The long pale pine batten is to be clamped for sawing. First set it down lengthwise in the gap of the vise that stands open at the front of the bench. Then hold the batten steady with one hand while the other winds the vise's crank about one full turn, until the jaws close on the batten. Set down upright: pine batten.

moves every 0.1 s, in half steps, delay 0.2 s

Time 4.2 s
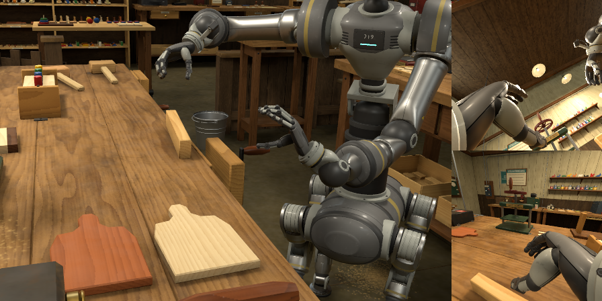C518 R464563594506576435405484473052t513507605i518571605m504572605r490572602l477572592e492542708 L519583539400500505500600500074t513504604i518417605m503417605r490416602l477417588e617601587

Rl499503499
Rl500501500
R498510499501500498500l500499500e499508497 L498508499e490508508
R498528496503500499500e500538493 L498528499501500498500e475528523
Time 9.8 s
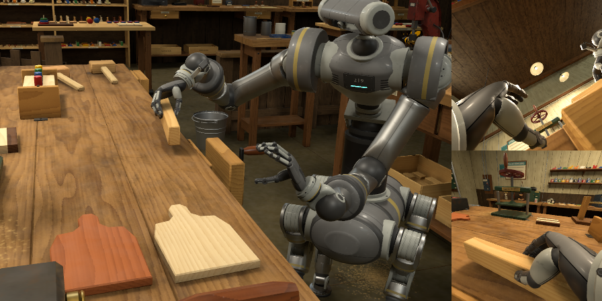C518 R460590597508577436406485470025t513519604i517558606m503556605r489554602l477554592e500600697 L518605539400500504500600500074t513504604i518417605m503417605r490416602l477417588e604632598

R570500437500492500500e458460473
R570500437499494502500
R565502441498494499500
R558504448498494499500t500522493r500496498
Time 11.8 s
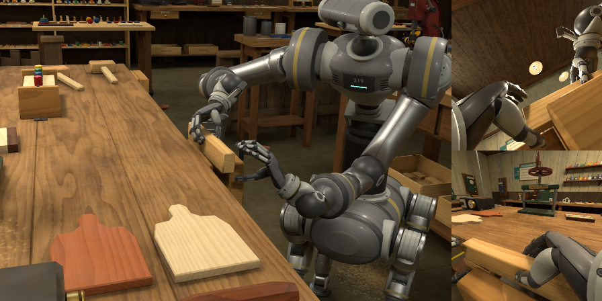C518 R487601571515574435409485462025t512519604i518557605m503556605r490554602l477554592e487589686 L504605541400500505500600501071t513502604i518420605m503418605r490418602l477418589e600628592

L480500502t500497500i500502500m500501500r500502500l500501500e495494488
Lt500489500i500506500m500503500l500501501e497496494
L497500501t500501500i500499500
Li500499500l500502501
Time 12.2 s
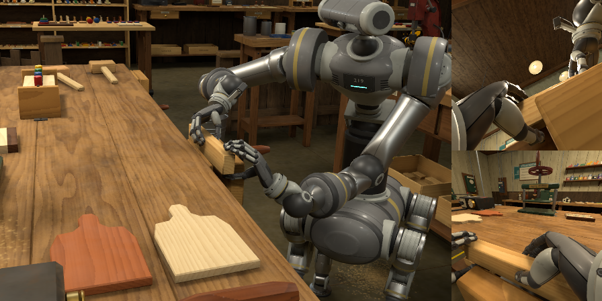C518 R487601571515574435409485462025t512519604i518557605m503556605r490554602l476553592e487589686 L498605542400500505500600501064t513498605i518423605m503420605r490421602l477419589e599627589

Rt503525492i499487496l500500499 Lt499501500i500501500r500502500l500507502
Li500504500m500504500r500505500l500509502
Lm500505500r500505500l500508501
Lt500497500i500504500m500505500r500505500l500505500
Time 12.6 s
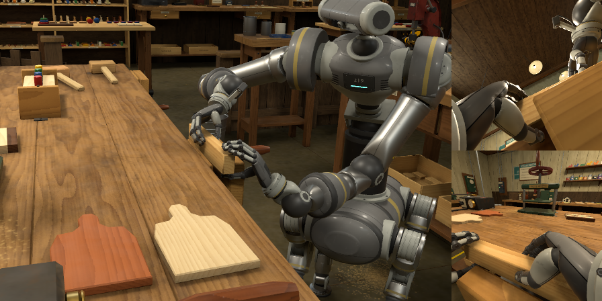C518 R487601571515574435409485462025t512519604i518557605m503556605r490554602l476553592e487589686 L498605542400500504500600501061t513497605i517425605m504422605r490423602l477425591e599627589

Li500504500m500505500r500505500l500504500
Lt500498500i500504500m500505500r500505500l500504500
Lt500497500i500505500m500505500r500505500l500505500
Li500505500m500505500r500505500l500504500
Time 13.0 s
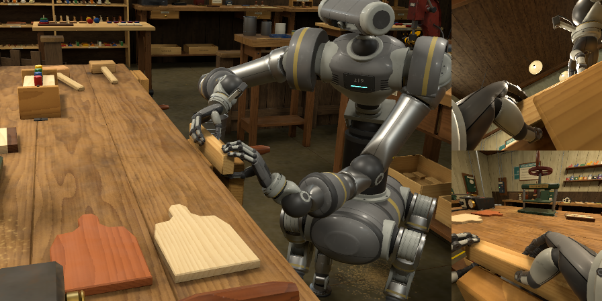C518 R487601571515574435409485462025t512519604i517557605m503556605r490554602l476554591e487589686 L498605542400500504500600501051t512493605i517430605m504429605r490430602l477432592e599627589

Lt500502500i500505500m500505500r500502500l500504500
Lt500501500i500501500m499500500r499500500l500501500
Lt500490499i500504499m500501499r500501500l500499500
Lt501478497i500508498m500502499r500502500
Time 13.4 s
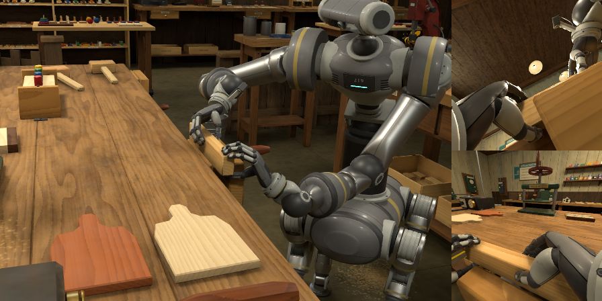C518 R487601571515574435409485462025t512519604i517557605m503556605r490554602l476553591e487589686 L498605542400500504500600501048t513494605i517434606m504434605r490433602l477437592e599627589

Lt502472495i500512498m500506499r500503500
Lt502475496i500513498m500507499r500504499
Lt502474495i500516498m500510499l500502500
Lm500510498l500503500
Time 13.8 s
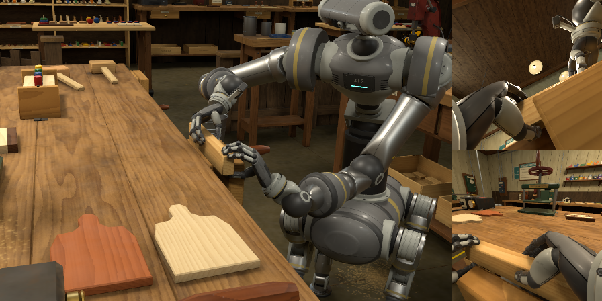C518 R487601571515574435409485462025t512519604i517557605m503556605r490554602l476553591e487589686 L498605542400500504500600501045t513491605i518434605m503433605r489433602l477436592e599627589

hold
R500500500t501519494i500490497m501495498r500498499 Lt502471494i499516497r500504500
Rt500507499i500497500m500498500r500499500 Lt502469493i499517497m501510498
Rt500499500i500501500m500501500r500501500
Rl500501500 Lr501505499
Ri500501500m500501500r500501500l500502500
Rt500500499i500501500m500501500r500501500
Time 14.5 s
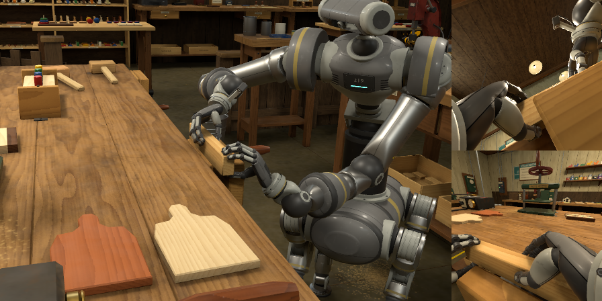C518 R487601571515574435409485462028t512517605i517559605m503557606r490555602l476554591e487589686 L498605542400500504500600501044t512491605i517435606m504434605r489433602l477439592e599627589

Rt500498500i500503500m500503500r500503500l500504500
Rt500494500i500506500m500507500r500508500l500509500 Lt506468493r500505500
Rt500496500r500508500l500510500
Ri500503500 Lt509467493i499514497m499509498
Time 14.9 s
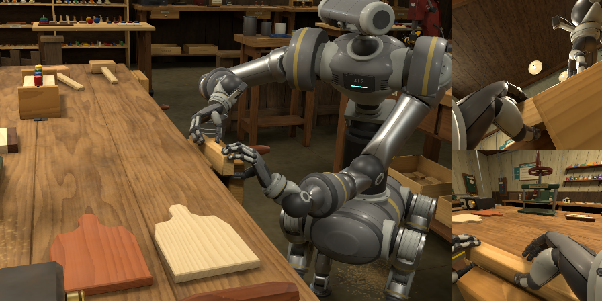C518 R487601571515574435409485462033t512515604i517562605m503560606r490559602l477558591e487589686 L498605542400500504500600500045t509492604i518436606m504434605r490432602l477439592e599627589

Rt501501500r500503500l500504500
hold
R500496500t500500501i500501500m500501500r500502500l500502500 L500500500
R498478508t500496500i500504500m500504500r500504500l500505500 L498510499e504500493
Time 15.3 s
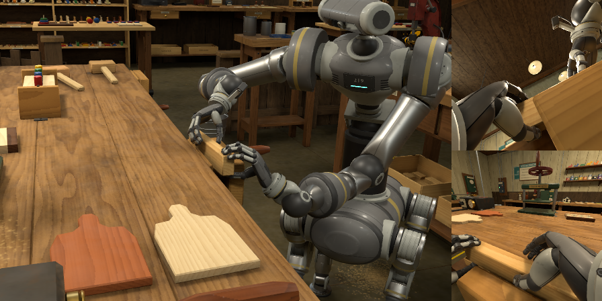C518 R487601571515574435409485462039t513513604i517565605m503565606r490565602l477566591e487589686 L498605542400500504500600500045t511492605i518436606m503434605r490433602l477439592e599627589

R494460515499496502500t500499500i500501500m500501500r500501500l500502500 L496524500e508500486
R484466523497486510500t500496500i500504500m500504500r500504500l500504500 L496540500t508467492r499505499e508500479
R476480530492476518500t500499500i500501500m500501500r500501500l500501500 L494552499e505496475
R473492535489474523500t500496500i500504500m500505500r500505500l501502501 L492554498e502492473
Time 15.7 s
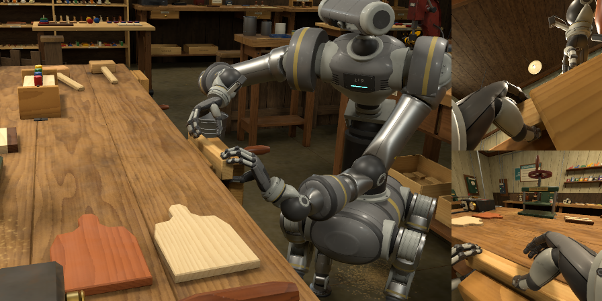C518 R486595574516574435411482458043t513511605i517567605m503567606r490567602l477570591e488586689 L498610542400500504500600500045t511492605i518436606m503434605r490433602l477439592e600627586

R477496540488476525500t500499500i500501500m500501500r500501500l500501500 L495546497e498490476
R482500547486482529500t500496500i500504500m500504500r500504500l500504500 L498534499e497492482
R486504552482486531500t500499500i500501500m500501500r500501500l500501500 L498524499t504475496i500512498m500507499r500503499e498494487
R493504556482490531500t500496500i500504500m500504500r500504500l500501500 Lt501491500i500504500m500502500r500501500e500496493
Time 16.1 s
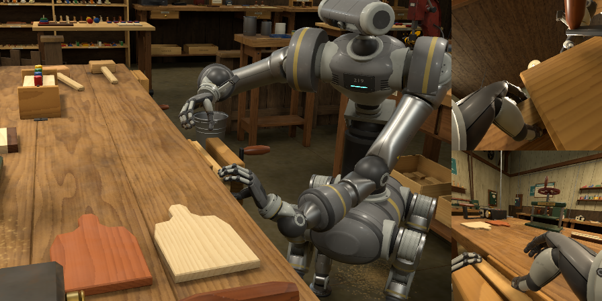C518 R481594583514571431425462446049t512508605i517570605m503570606r489571602l477573592e499593702 L496620542400500505500600500044t514492605i517435606m503434605r489434602l477439592e600625581

R496504558482494531500t500498500i500501500m500502500r500502500l500501500 Lt500501500i500499500m500499500r500499500
R500502560479498532500t500496500i500504500m500504500r500504500l500503499 Ll500499500e505500496
R501504561479502532500t500498500i500502500m500502500r500502500 L503500499500498500500r500499500
R506504561479504532500t500496500i500504500m500504500r500504500l500503499 L518500497t500499500i500499500m500499500r500499500l500498500e526514495
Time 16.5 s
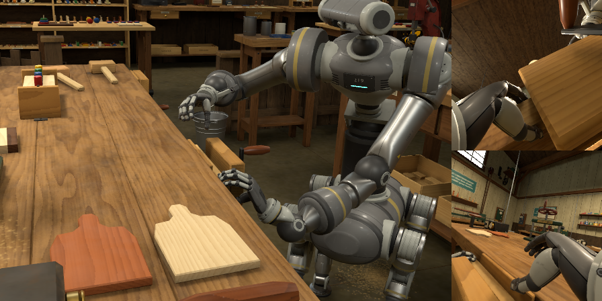C518 R479594595501563422440439449056t512505605i517573606m503574606r489574602l477576591e516596715 L496621542400500505500600501048t513494605i518434606m503433606r489433602l477439592e600624580

R509506561480506530500t500498500i500502500m500502500r500502500 L538500494500500500500t500503500i500495500m500495500r500495500l500495500e549526492
R512510555482506531500t500496500i500503500m500503500r500503500l499505498 L564500489500502500500t499505500i500492500m500492500r500492500l500488500e576534484
R511520548482508531500 L577498492497504498500t499501500i500496500m500496500r500496500l501493500e595532477
R509532536482510531500t500497500i500503500m500502500r500502500l500503499 L569488501491512492500t499501500i500496500m500496500r500495500l500492499e587518470
